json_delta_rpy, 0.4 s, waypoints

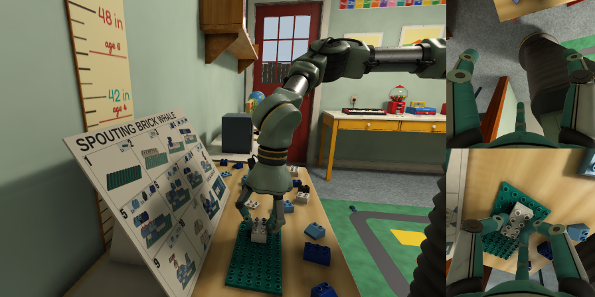R 578 -103 31, 5 1 -100, -97 22 -4, 21, tips 0 -31 146, 7 11 141, -6 11 141. L 344 113 325, 0 0 -100, 10 -100 0, 142, tips 0 82 147, 71 -41 147, -71 -41 147. Base. Camera 676 350 334, -1 -96 -27, -100 1 0

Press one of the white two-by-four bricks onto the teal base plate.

{"right": {"position": {"x": 0.9, "y": 1.8, "z": -0.8}, "rotation": {"roll": 0.0, "pitch": 0.0, "yaw": 0.1}, "grip": 0.04, "thumb": {"thumb_x": 0.0, "thumb_y": 24.7, "thumb_z": -10.8}, "index": {"index_x": -11.1, "index_y": -13.2, "index_z": -9.0}, "middle": {"middle_x": 10.0, "middle_y": -13.2, "middle_z": -9.0}}, "left": {"position": {"x": 0.4, "y": 0.1, "z": -0.1}, "rotation": {"roll": 0.1, "pitch": 0.0, "yaw": 0.0}}}
